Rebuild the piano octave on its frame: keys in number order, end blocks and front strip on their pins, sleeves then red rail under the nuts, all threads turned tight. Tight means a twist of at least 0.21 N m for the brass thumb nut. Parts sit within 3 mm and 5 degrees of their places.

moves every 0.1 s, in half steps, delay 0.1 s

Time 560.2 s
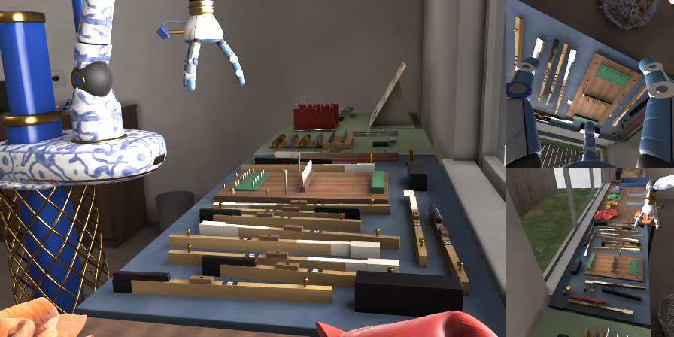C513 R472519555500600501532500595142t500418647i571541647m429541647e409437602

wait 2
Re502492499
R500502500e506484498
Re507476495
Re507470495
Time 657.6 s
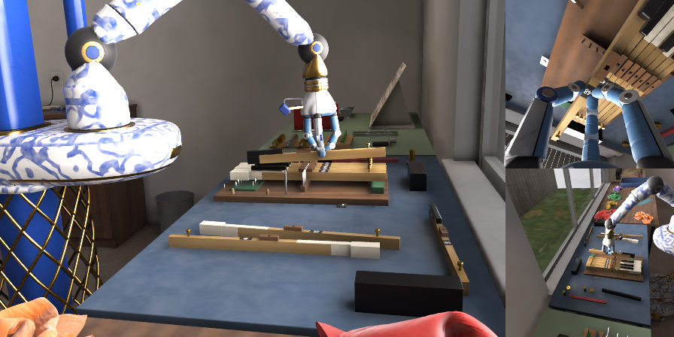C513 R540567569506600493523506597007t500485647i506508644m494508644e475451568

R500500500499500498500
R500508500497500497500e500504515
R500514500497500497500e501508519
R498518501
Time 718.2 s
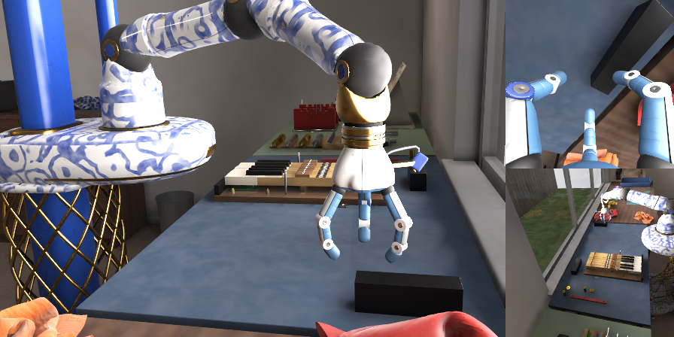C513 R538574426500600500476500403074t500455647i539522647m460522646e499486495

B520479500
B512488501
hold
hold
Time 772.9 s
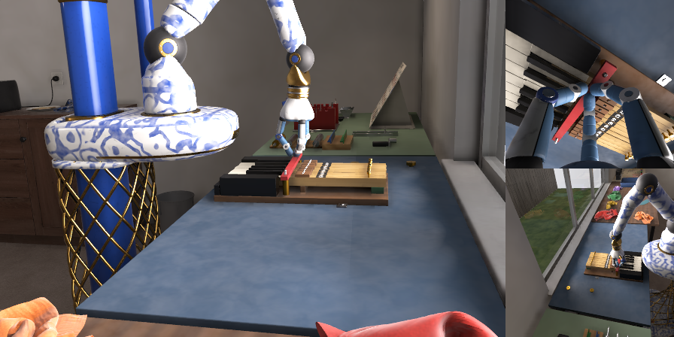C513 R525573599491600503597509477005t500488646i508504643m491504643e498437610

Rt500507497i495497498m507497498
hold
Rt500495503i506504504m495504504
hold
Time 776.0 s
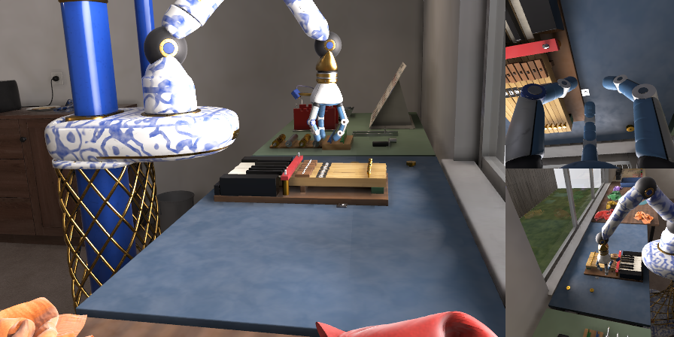C513 R550565618495600501575503567042t500471647i526515647m474515647e500439613

R571500555502424495500
R570500553502424495500
R566500550500428496500
R560504546500436496500
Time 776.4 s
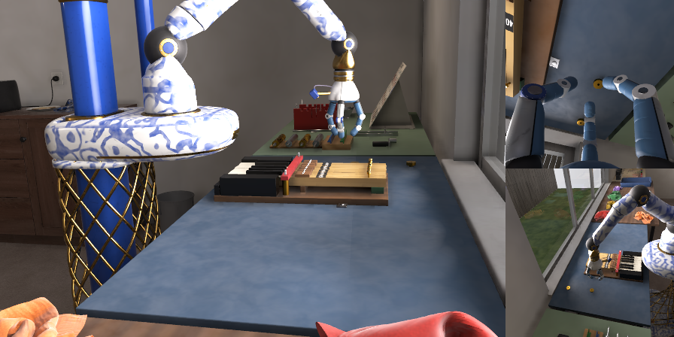C513 R565565630498600500528500596042t500471647i526515647m474515647e507447615

R542518534500454496500
R526536520500472496500
R512550508501486497500
R503558503
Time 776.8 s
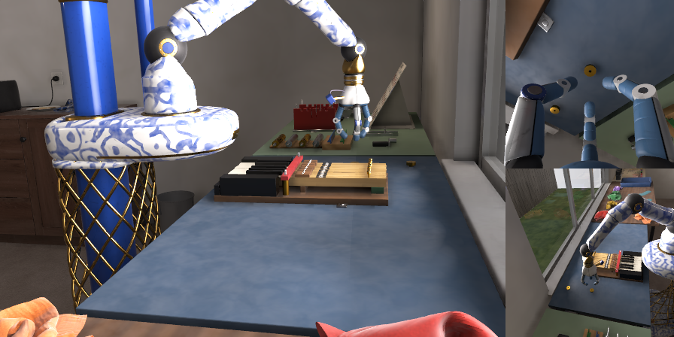C513 R573570636500600500498500600042t500471647i526515647m474515647e512455616

R500556500
R500548500
R499528498499500498500
hold
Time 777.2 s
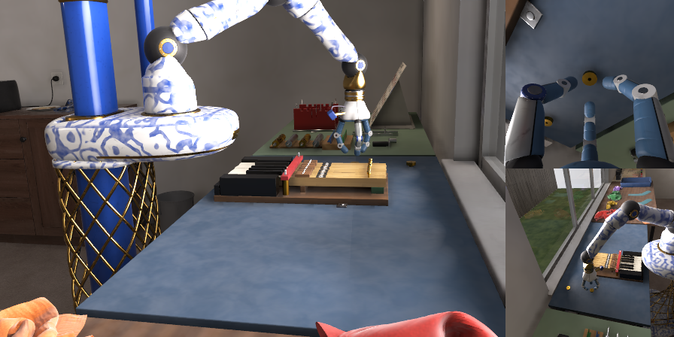C513 R573581636500600500497500600042t500471647i526515647m474515647e516463617

hold
hold
R500514500
R500530500503500501500
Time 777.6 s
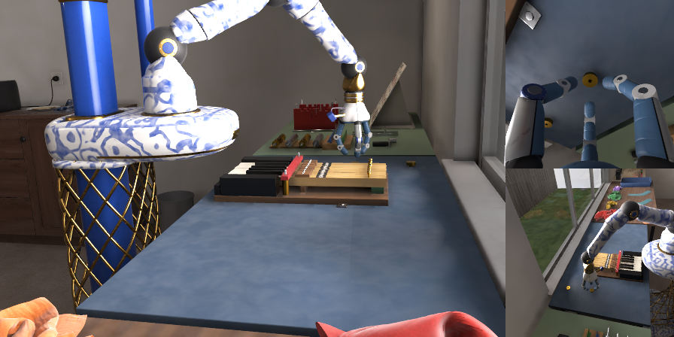C513 R573582636500600500497500600042t500471647i526515647m474515647e516463617

R500534500
R499530498t500503500i498499500m503498500
R500526500t500509500i493496500m508495500
R500522500t500513500i490494500m511494500
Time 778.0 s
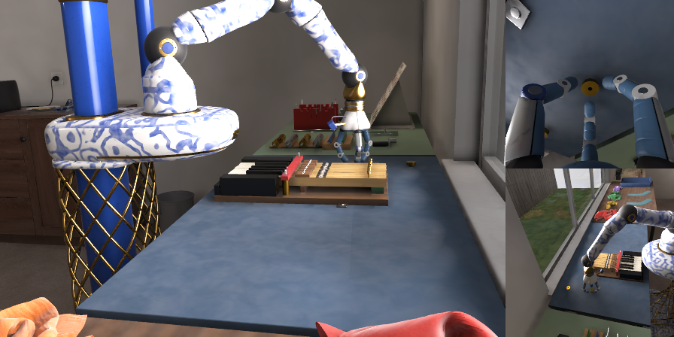C513 R573589636500600501497499600040t500473647i525515647m476514647e518468617

R500512500t500508500i490494500m510494500
Rt500506500i495497500m505497500
Rt500503498i497498498m503498498
Rt500509496i491495495m509495495
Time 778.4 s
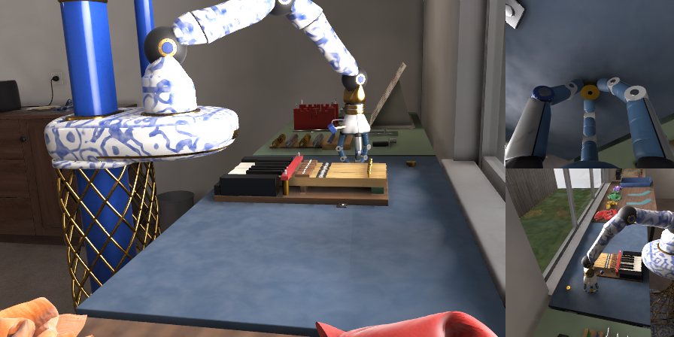C513 R573590636500600501497499600024t500481648i518511648m483510648e519469617

Rt500513493i485491491m515492491
Rt500514494i483490491m517490491
hold
Rt500513494m515490492
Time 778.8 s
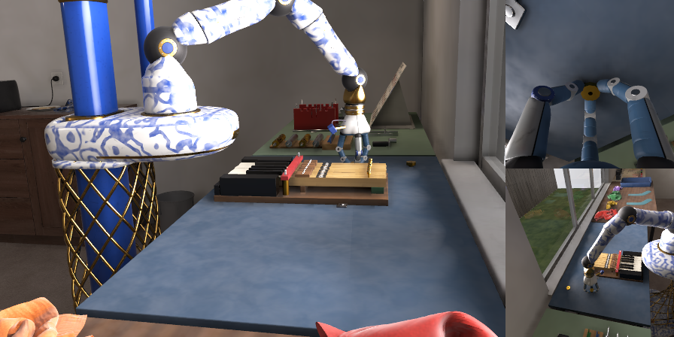C513 R573591636500600501497499600021t500482646i517510646m485510646e519470617

R499500503i485490492
R498486501
R500466500
R500436500
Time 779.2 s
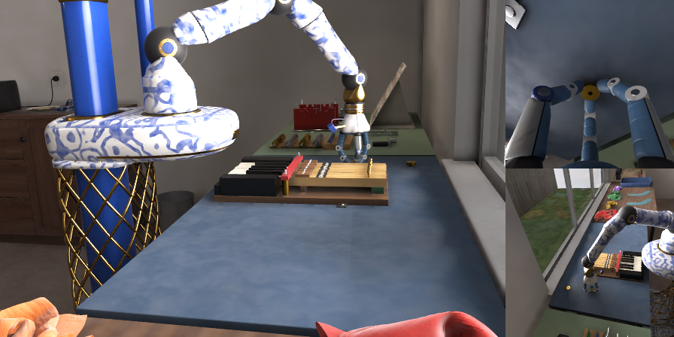C513 R573589636500600501497499600021t500482646i517510646m485510646e519469617

R497414499500498500500e474444500
R491406495500492500500
R483412490500482500500
R467440477498462501500
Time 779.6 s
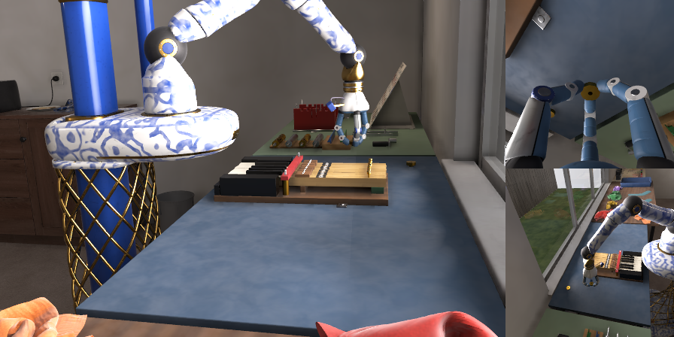C513 R572572636501600501493499600021t500482646i517510646m485510646e514458616

R449470467499444503500
R437490459501432502500
R434498456501426502500
R431500455500424500500
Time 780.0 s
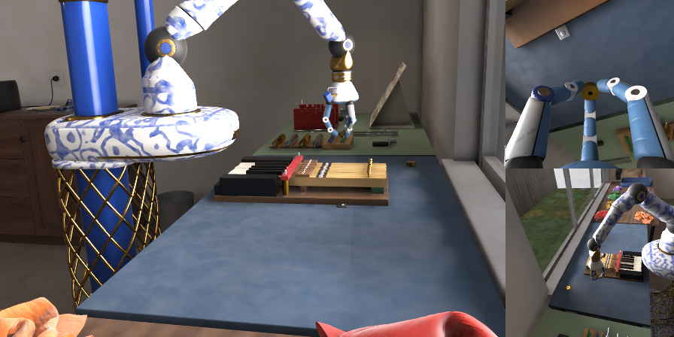C513 R561566628500600501453499588021t500482646i517510646m485510646e508446609

R430500457500424500500
R430500456501424502500
R431500455499424503500
R432500457498424501500
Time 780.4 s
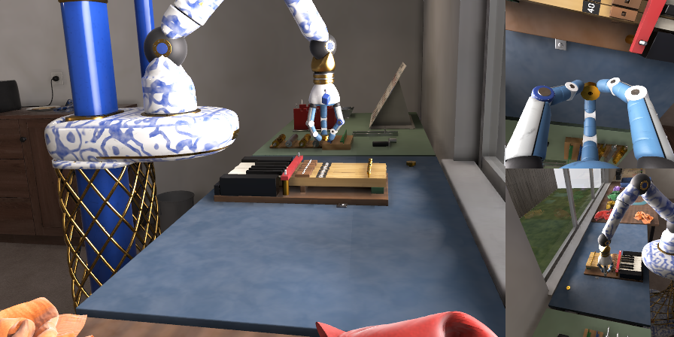C513 R547566619500600502413499550021t500482646i517510646m485510646e502439598

R432500457500424500500
R435500458501428502500
R441502462501434502500i485489492m514489492e476484469
R456512473500450500500e490494480
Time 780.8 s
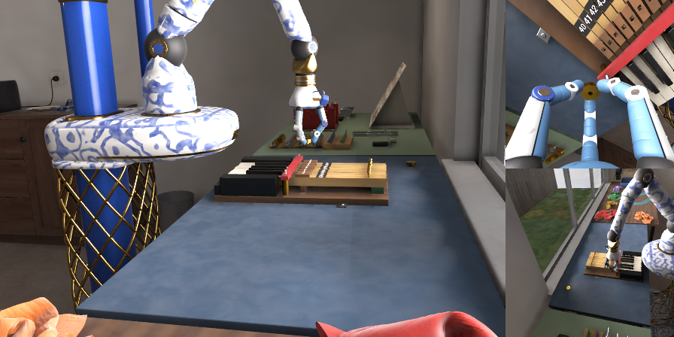C513 R533566610500600501400500499021t500482646i517510646m485510646e496434589

R472520484500470500500e504506483
R488514492501486502500e506508489
Re503504497
hold
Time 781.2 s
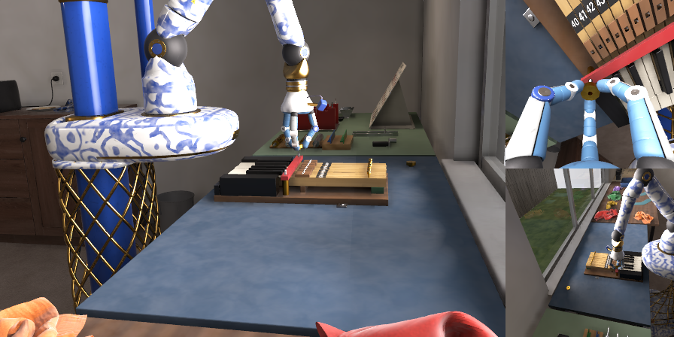C513 R528569606499600502402500478021t500482646i517510646m484509646e496434586

hold
R502506499
R501512497
R501512497
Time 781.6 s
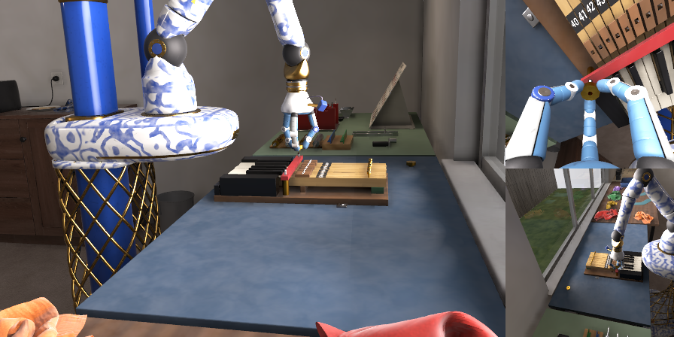C513 R528569607499600502402500478021t500482646i517510646m484509646e496434586

R499510498
R500508500
R500508500
R500508500
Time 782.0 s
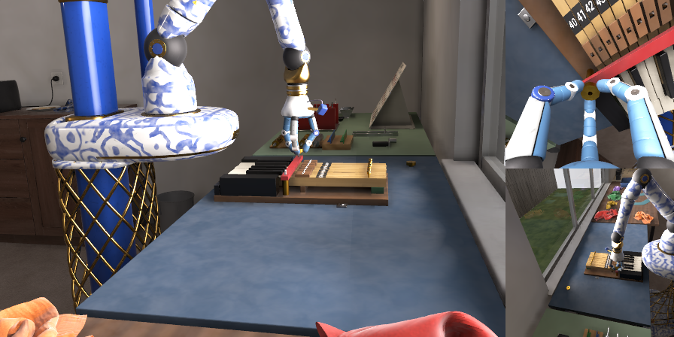C513 R528572606499600502402500479021t500482646i517510646m484509646e498436586

R500506500
R500504500
hold
hold
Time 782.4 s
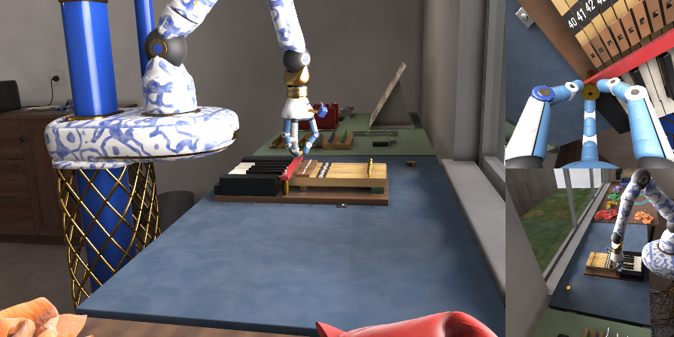C513 R528573606499600502402500479021t500482646i517510646m484509646e499437587

R502500499500546500500
R501500497500594500500
R502500499500614500500
R502500499501614502500
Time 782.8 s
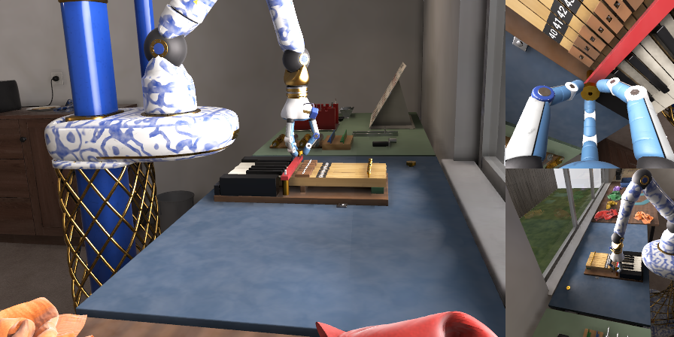C513 R528573606500600502402500521021t500482646i517510646m484509646e499436589

R502498499499614503500
R501498497499614503500
R501500497499616503500
R499500498501614502500
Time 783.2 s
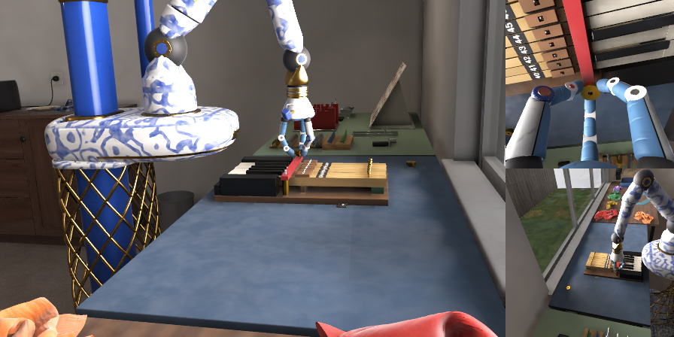C513 R528573606500600502450498587021t500482646i517510646m484510646e498435596

R500498500500614500500
R500498500498614501500i485489492m513488492e495500541
R500500500499616503500
R500500500501614502500
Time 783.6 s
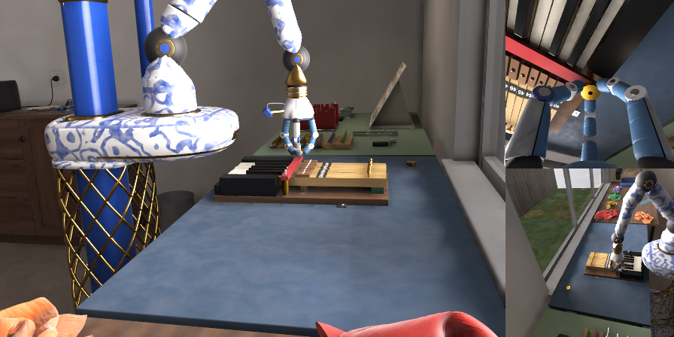C513 R528573606500600501531499595021t500482646i518509646m485509646e497435603

R499498498501614502500
R500498500501614502500e496504538
R500500500500614500500
R500498500500614500500
